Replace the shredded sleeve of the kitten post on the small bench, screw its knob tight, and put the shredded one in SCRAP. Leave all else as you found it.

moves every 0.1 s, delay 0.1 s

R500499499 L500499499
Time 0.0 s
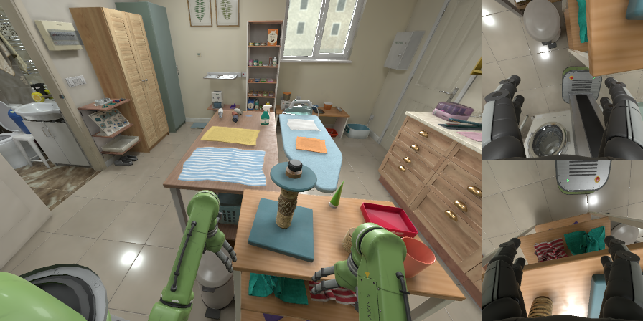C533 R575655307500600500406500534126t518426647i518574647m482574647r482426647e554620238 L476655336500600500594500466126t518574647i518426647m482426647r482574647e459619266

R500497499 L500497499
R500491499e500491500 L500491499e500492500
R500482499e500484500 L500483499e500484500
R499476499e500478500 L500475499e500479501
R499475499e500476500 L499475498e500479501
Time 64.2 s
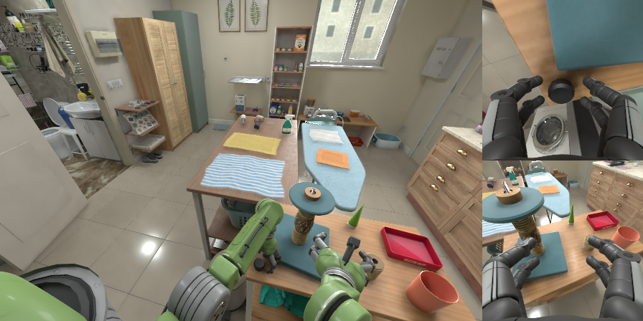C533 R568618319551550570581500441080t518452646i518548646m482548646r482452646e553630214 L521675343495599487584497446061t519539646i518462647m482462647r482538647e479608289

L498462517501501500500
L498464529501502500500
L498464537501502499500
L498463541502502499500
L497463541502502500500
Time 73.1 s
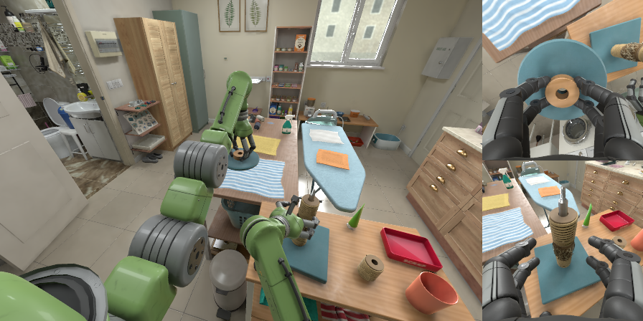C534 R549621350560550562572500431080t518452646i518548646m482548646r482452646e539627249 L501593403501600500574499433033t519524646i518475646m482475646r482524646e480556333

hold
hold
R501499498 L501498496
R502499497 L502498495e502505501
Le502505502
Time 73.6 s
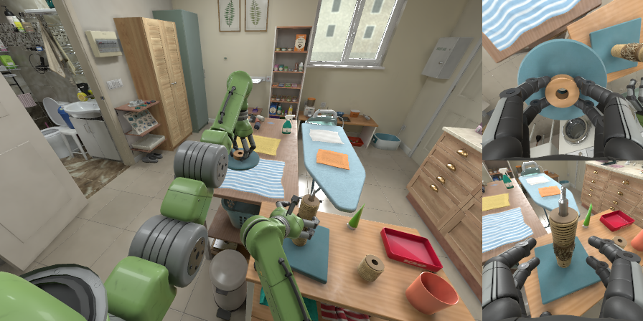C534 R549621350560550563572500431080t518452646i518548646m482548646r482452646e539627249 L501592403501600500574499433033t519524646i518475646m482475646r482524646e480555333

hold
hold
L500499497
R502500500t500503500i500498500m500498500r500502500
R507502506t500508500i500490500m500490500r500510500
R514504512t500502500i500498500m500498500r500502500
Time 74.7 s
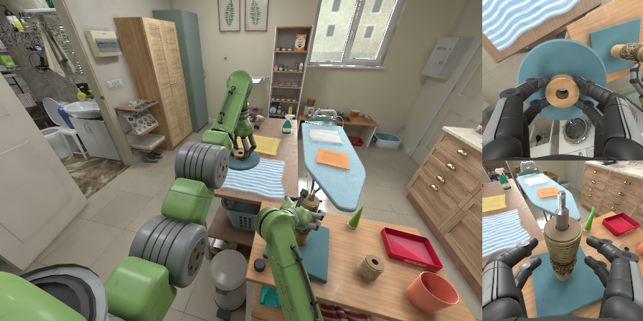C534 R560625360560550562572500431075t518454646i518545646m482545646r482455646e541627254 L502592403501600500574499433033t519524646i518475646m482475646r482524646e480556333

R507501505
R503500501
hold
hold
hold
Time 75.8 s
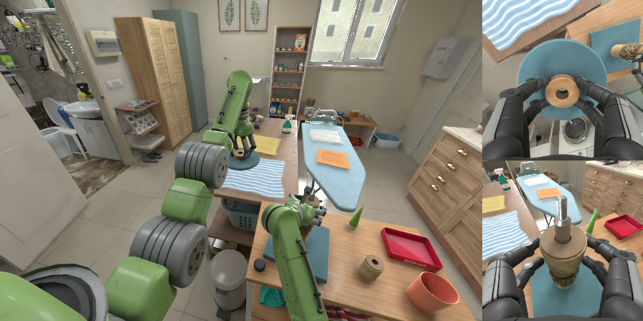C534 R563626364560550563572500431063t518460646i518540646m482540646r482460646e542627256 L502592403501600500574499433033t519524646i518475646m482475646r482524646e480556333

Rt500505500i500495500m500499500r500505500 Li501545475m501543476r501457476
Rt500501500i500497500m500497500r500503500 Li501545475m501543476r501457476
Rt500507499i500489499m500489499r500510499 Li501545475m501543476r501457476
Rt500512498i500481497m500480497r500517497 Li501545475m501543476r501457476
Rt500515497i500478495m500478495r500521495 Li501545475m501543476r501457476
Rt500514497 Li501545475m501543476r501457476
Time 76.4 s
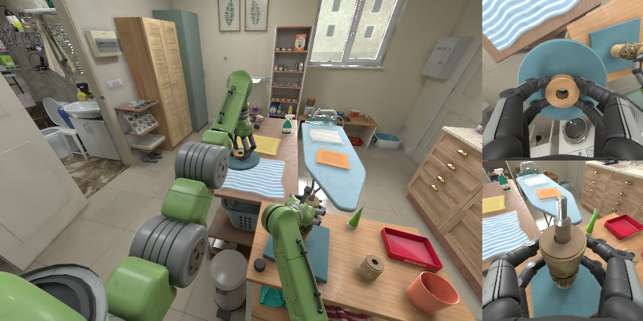C534 R563626364560550563572500431056t518464646i518536647m482536647r482464647e542627256 L502592403501600500574499433033t519524646i518475646m482475646r482524646e480556333

Li501545475m501543476r501457476
Li501545475m501543476r501457476
Li501545475m501543476r501457476
R500497498 Li501545475m501543476r501457476
R500490498499500501500 Li501545475m501543476r501457476
R501479498 Li501545475m501543476r501457476
R501469498499500501500 Li501545475m501543476r501457476
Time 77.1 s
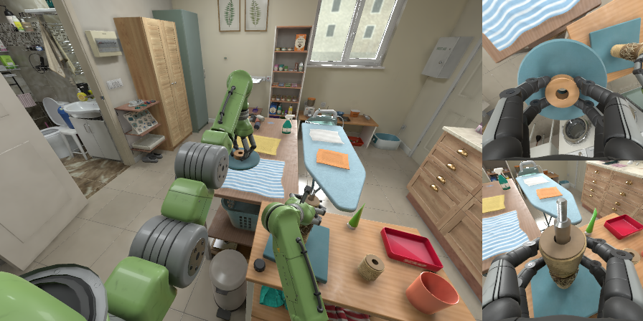C534 R563624364559551562572500431055t518465646i518536647m482536647r482465646e542626257 L502592403501600500574499433033t519524646i518475646m482475646r482524646e480556333

R500462498 Li501545475m501543476r501457476
R500456498 Li501545475m502543476r502457476
R500454498 Li502545475m502543476r502457476
R500453498 Li502545475m502543476r502457476
R501456499 Li502545475m502543476r502457476
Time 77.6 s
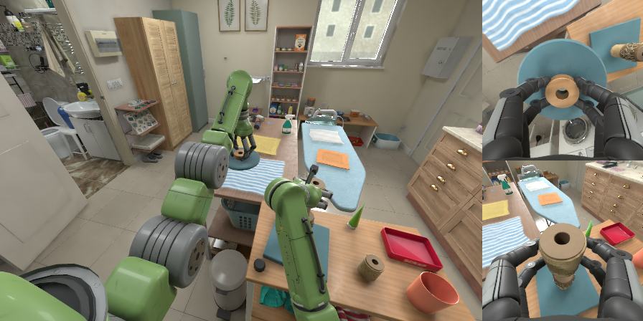C534 R563604364559552562572500431055t518465646i518536647m482536647r482465646e540616264 L502592403501600500574499433033t519524646i518475646m482475646r482524646e480556333

R504462499 Li502545475m502543476r502457476
R510471499 Li502545475m502543476r502457476
R520483500501501500500 Li502545475m502543476r502457476
R532494501 Li502545475m502543476r502457476
R544503503500501500500 Li502545475m502543476r502457476
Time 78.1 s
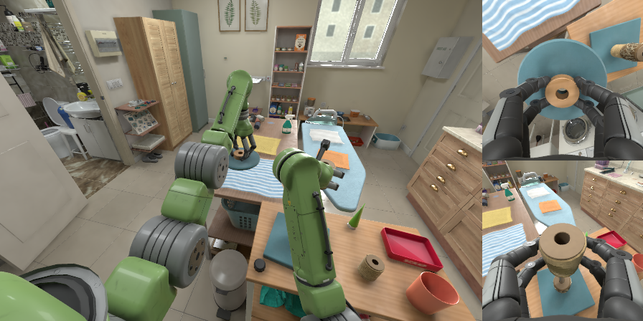C534 R568587365559552562572500431055t518465646i518536647m482536647r482465646e541607270 L502592403501600500574499433033t519524646i518475646m482475646r482524646e480556333

R550512504500501500500 Li502545475m502543476r502457476
R549522504501502500500 Li502545475m502543476r502457476
R543532503 Li502545475m502543476r502457476
R535540502500502500500 Li502545475m502543476r502457476
R528545501 Li502545475m502543476r502457476
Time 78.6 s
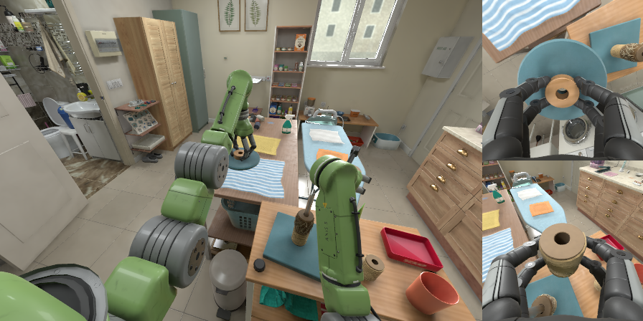C534 R594598367561552560570500429055t518465646i518536647m482536647r482465646e553615268 L501592403501600500574499433033t519524646i518475646m482475646r482524646e480556333

R522548500500501499500 Li502545475m502543476r502457476
R520551500501501499500 Li502545475m502543476r502457476
R519550501501502500500 Li502545475m502543476r502457476
R519551501 Li502545475m502543476r502457476
R519551500500501500500 Li502545475m502543476r502457476
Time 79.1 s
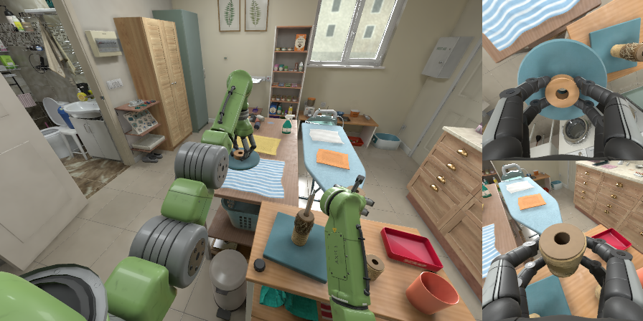C534 R605623369563552558568500427055t518465646i518536647m482536647r482465646e556625263 L501592403501600500574499433033t519524646i518475646m482475646r482524646e480556333

R518551500500501499500 Li502545475m502543476r502457476
R518551500500501499500 Li502545475m502543476r502457476
R518550501500501500500 Li502545475m502543476r502457476
R516548500500501500500 Li502545475m502543476r502457476
R512543500501501500500 Li502545475m502543476r502457476
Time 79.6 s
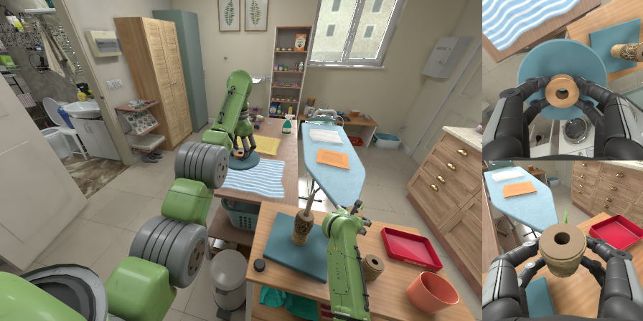C534 R616651369564552557566500425055t518465646i518536647m482536647r482465646e558633260 L501592403501600500574499433033t519524646i518475646m482475646r482524646e480556333

R507538499 Li502545475m502543476r502457476
R504530499 Li502545475m502543476r502457476
R501523499 Li502545475m502543476r502457476
R499515499 Li502545475m502543476r502457476
R499510498 Li502545475m502543476r502457476
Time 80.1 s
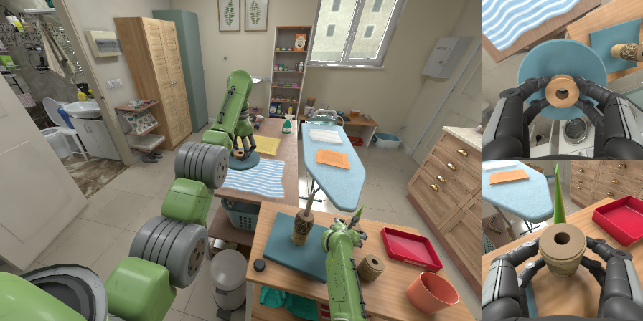C534 R620671370564552556566501424055t518465646i518536647m482536647r482465646e559637259 L501592403501600500574499433033t519524646i518475646m482475646r482524646e480556333

R500507498 Li502545475m502543476r502457476
Li502545475m502543477r502457477
Li502545475m502543477r502457477
Li502545475m502543476r502457476
Li502545475m502543476r502457476
Rt500508499i500488498m500488498r500512498 Li502545475m502543477r502457477
R500500498500498500500t500501500i500498500m500498500r500502500 Li502545475m502543477r502457477
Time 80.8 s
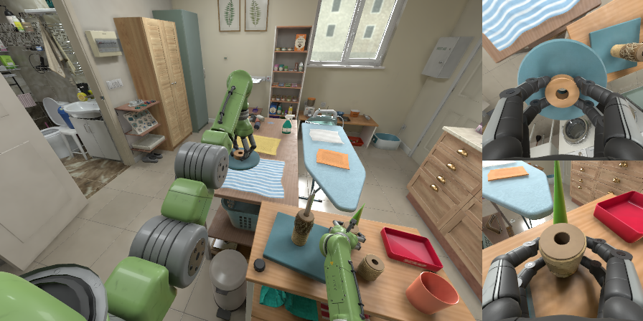C534 R620674370564551556566500425055t518465646i518535647m482536646r482465646e559638259 L501592403501600500574499433033t519524646i518474646m482475646r482524646e480556333

R500500498500497500500t500499500i500501500m500501500r500499500 Li502545475m502543477r502457477
R500500498500497500500t500499500i500501500m500501500r500499500 Li502545475m502543476r502457476
R500500499500497500500t500498500i500502500m500502500r500498500 Li502545475m502543476r502457476
R501499499500496500500t500498500i500502500m500502500r500498500 Li502545475m502543477r502457477
R500496498t500493500i500507500m500507500r500493500 Li502545475m502543477r502457477
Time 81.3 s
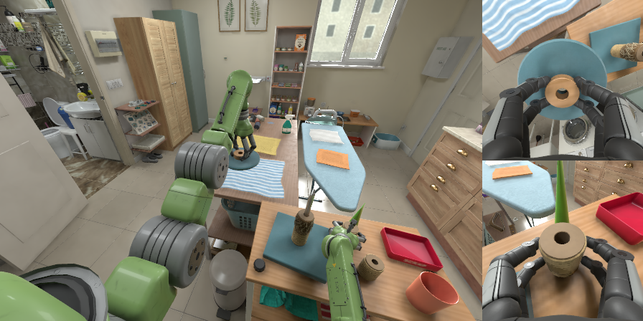C534 R619675370562552559569500428060t519462646i518538647m482538647r482462646e559638258 L501592403501600500574499433033t519524646i518474646m482475646r482524646e480556333

R498489496500498500500t500491500i500510500m500509500r500490500 Li502545475m502543477r502457477
R495480494500499500500i500508500r500492500 Li502545475m502543477r502457477
R492468492t500496500 Li502545475m502543477r502457477
R488463489 Li502545475m502543477r502457477
R484463485 Li502545475m502543477r502457477
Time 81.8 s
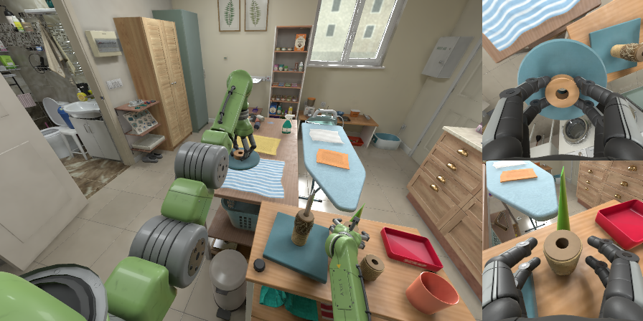C534 R617664367560552561572500430079t519453647i518547647m482547647r482453646e558637253 L501592403501600500574499433033t519524646i518474646m482475646r482524646e480556333

R479469480 Li502545475m502543477r502457477
R471477474 Li502545475m502543477r502457477
R466483469 Li502545475m502543477r502457477
R463487467 Li502545475m503543477r503457477
R462489466 Li502545475m503543477r503457477
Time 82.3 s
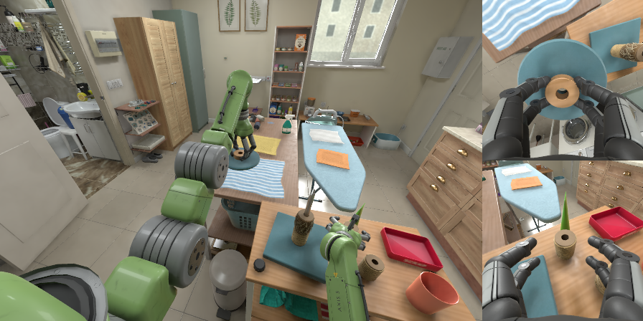C534 R604652357560552561572500430079t519452647i518548647m482548647r482453646e553638244 L501592403501600500574499433033t519524646i518474646m482475646r482524646e480556333

R461489465 Li503545475m503543477r503457477
R460489467500500500500 Li503545475m503543477r503457477
R459489472 Li503545475m503543477r503457477
R456489481500500500500 Li503545475m503543477r503457477
R454489494 Li503545475m503543477r503457477
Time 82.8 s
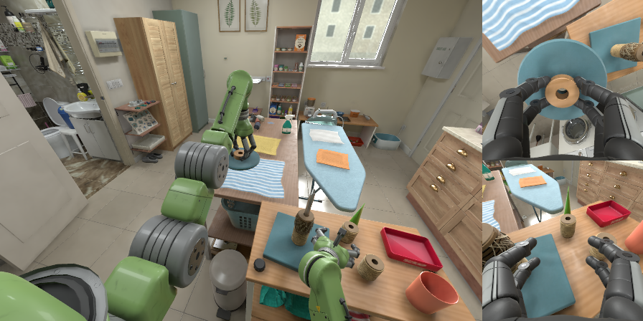C534 R582646340560551562572500431079t519452647i518548647m482548647r482453646e550638228 L502592403501600500574499433033t519524646i518474646m482475646r482524646e480556333

R453490506500500500500 Li503545475m503543477r503457477
R454490517 Lt498468484i503545475m503543477r503457477
R458491521 Li503545475m503543477r503457477
R465492519500499500500 Li503545475m503543477r503457477
R473494514 Lt499468484i503545475m503544477r503457477
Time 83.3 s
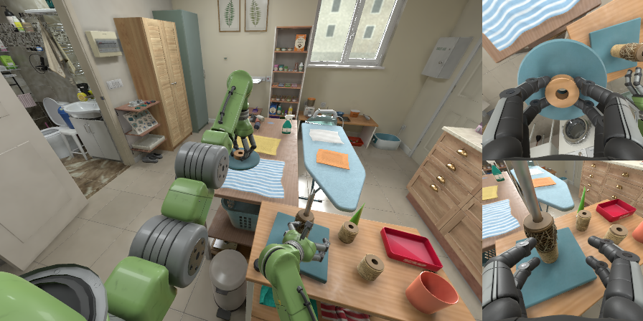C534 R558640345560551562572500430079t519452647i518548647m482548647r482453646e545635238 L502592403501600500574499433033t518524646i518475646m482475646r482524646e480556333

R484496507 Li503545475m503544477r503457477
R492498503 Li503545475m503544477r503457477
R498499500 Li503545475m503544477r503457477
R500499499501500500500 Li503545475m503544477r503457477
Li503545475m503544477r503457477
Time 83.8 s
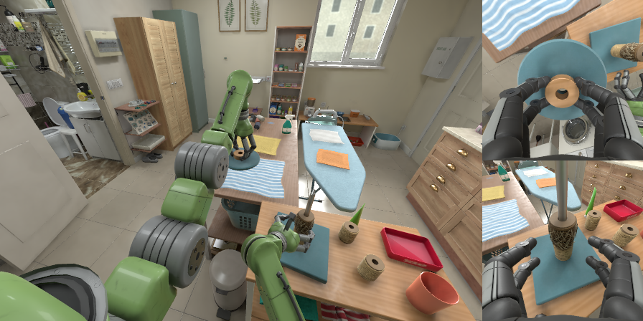C534 R550639350559551562572500431079t519452647i518548647m482548647r482453646e541633244 L502592403501600500574499433033t518524646i518474646m482475646r482524646e480556333

Li503545475m503544477r503457477
Li503545475m503544476r503457477
R501499498t500502500i500499500m500498500r500502500 Li503545475m503544476r503457477
R505501502t500504500i500496500m500496500r500505500 Li503545475m503544477r503457477
R511503509t500502500i500499500m500499500r500501500 Li503545475m503544477r503457477
R516505516t500503500i500496500m500495500r500505500 Li503545475m503544477r503457477
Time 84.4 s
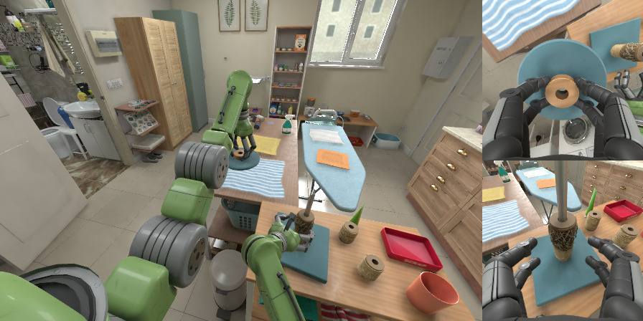C534 R551639351560550562572500431077t519454647i518547647m482546647r482454646e541633244 L502592403501600500574499433033t518524646i518474646m482475646r482524646e480556333

R521507521t500499500i500499500m500501500r500499500 Li503545475m503544477r503457477
R522507522t500499500m500501500 Li503545475m503544477r503457477
R520506520i500501500 Li503545475m503544477r503457477
R515505514 Li503545475m503544477r503457477
R509502507 Li503545475m503544477r503457477
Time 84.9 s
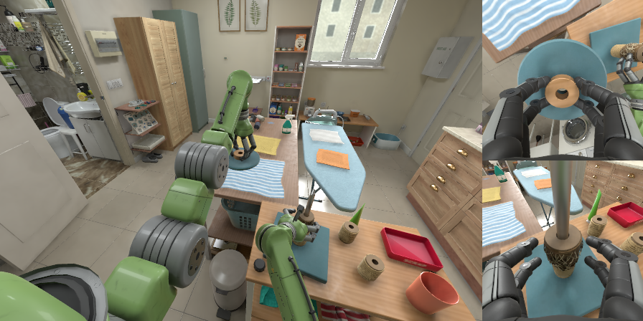C534 R561643362560551562572500431074t519455647i518545647m482545647r482455646e543633251 L502592403501600500574499433033t518524646i518474646m482475646r482524646e480556333

R504500502 Li503545475m503544477r503457477
Li502545475m503544477r503457477
Li502545475m503544477r503457477
Li502545475m503544477r503457477
R501500499t500502500i500498500m500498500r500502500 Li502545475m503544477r503457477
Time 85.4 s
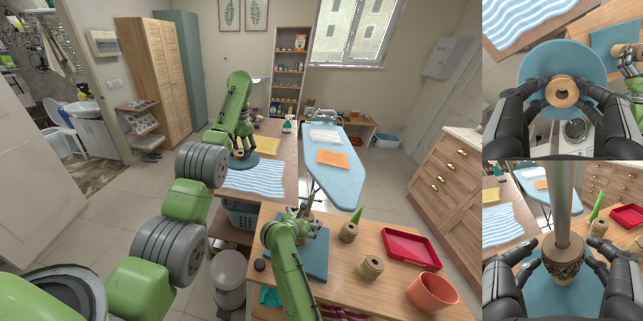C534 R563644364560550562572500431074t519455647i518545647m482545647r482455646e543633252 L502592403501600500574499433033t518524646i518474646m482475646r482524646e480556333

Rt500505500i500495500m500495500r500505500 Li502545475m503544477r503457477
Rt500505500r500505500 Li502545475m503544477r503457477
Rt500505500i500495500m500495500r500505500 Li502545475m503544477r503457477
Rt500505500i500495500m500495500r500505500 Li502545475m502544477r503457477
Rt500505500i500495500m500495500r500505500 Li502545475m502544477r502457477
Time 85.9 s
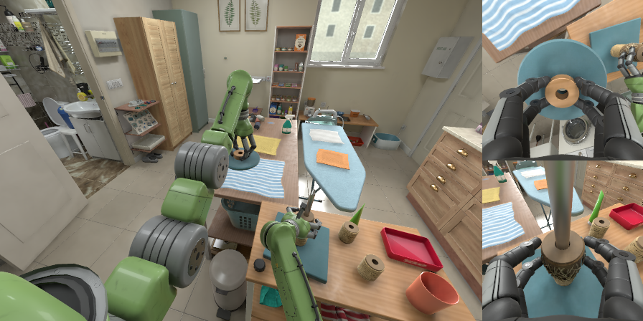C534 R564644364560550562572500431063t519461647i518540647m482540647r482460646e543633252 L502592403501600500574499433033t518524646i518474646m482475646r482524646e480556333

R500499498t500505500i500495500m500495500r500505500 Li502545475m502544477r502457477
Rt500499500i500499500m500499500r500505500 Li502545475m502544477r502457477
Rt500504499i500493499m500493499r500506499 Li502545475m502544477r502457477
Rt500510498i500485497m500485497r500514497 Li502545475m502544477r502457477
Rt500516497i500478495m500477495r500521495 Li502545475m502544477r502457477
Li502545475m502544477r502457477
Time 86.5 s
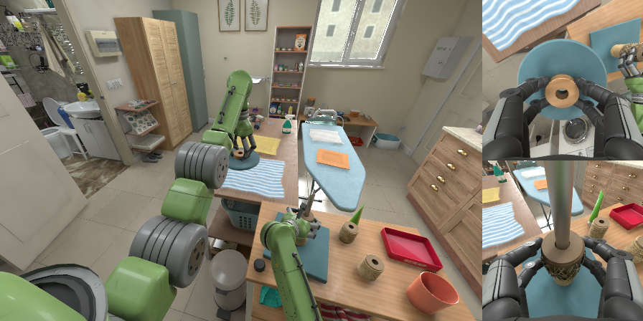C534 R564644364560550562572500431055t519465646i518536646m482537646r482465646e543633252 L502592403501600500574499433033t518524646i518474646m482475646r482524646e480556333

Rr500520496 Li502545475m502544477r502457477
Rt500513497 Li502545475m502544477r502457477
Li502545475m502544477r502457477
Li502545475m502544477r502457477
R500493498499500501500 Li502545475m502544477r502457477
R500486498 Li502545475m502544477r502457477
R500475499499500501500 Li502545475m502544477r502457477
R500467498 Li502545475m502544477r502457477
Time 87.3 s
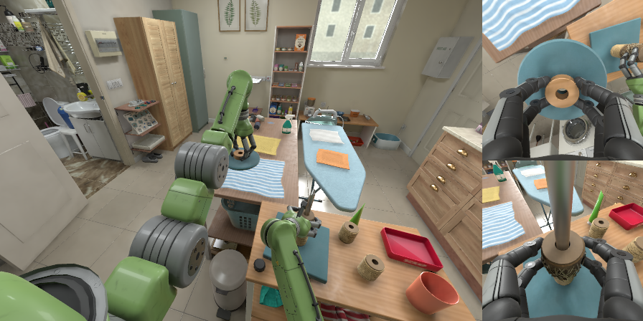C534 R563640364559552562572500431054t519466646i518536646m482536646r482465646e543631254 L502592403501600500574499433033t518524646i518474646m482475646r482524646e480556333

R500459498 Li502545475m502544477r502457477
R500457498 Li502545475m502544477r502457477
R500454498 Li502545475m502544477r502457477
R500455499 Li502545475m502544477r502457477
R500455499 Li502545475m502544477r502457477
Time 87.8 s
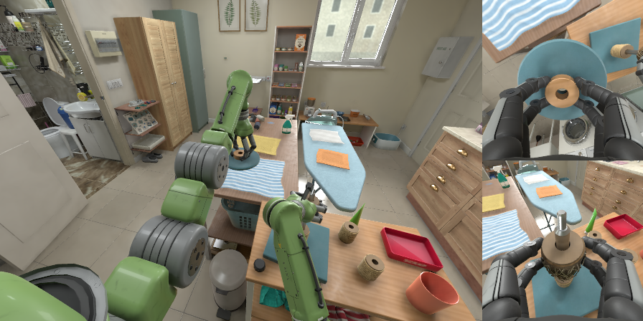C534 R563618364559553562572500431054t519466646i518536646m482537646r482465646e541622261 L502592403501600500574499433033t518524646i518474646m482475646r482524646e480556333

R500455498 Li502545475m502544477r502457477
R500455498 Li502545475m502544477r502457477
R501455498 Li502545475m502544477r502457477
R501457498 Li502545475m502544477r502457477
R502461498 Li502545475m502544477r502457477
